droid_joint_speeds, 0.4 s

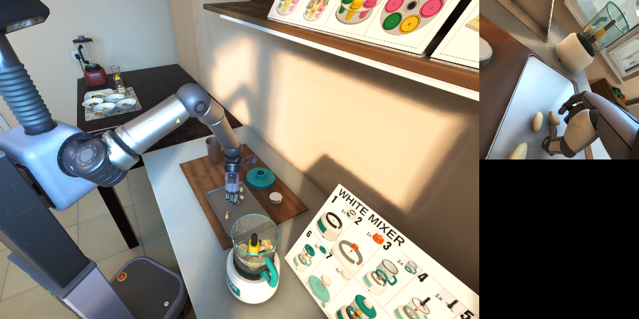R joints 120 26 -7 91 141 61 -17, 367 -377 22, 0 0 -100, -93 -38 0, 15, tips 15 20 90, 14 58 91, 5 37 62, -8 34 55. Torso joints 755. Base. Camera -191 -677 726, 70 35 -62, 44 -90 -1

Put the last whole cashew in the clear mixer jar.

[-0.07, 0.04, 0.06, -0.05, -0.05, 0.01, 0.03, 0.81, 0.000, 0.000, 0.000, 0.000, 0.000, 0.000, 0.000, 0.000, 0.000, 0.000, 0.000, 0.000, -0.001, 0.000, 0.000, 0.000]
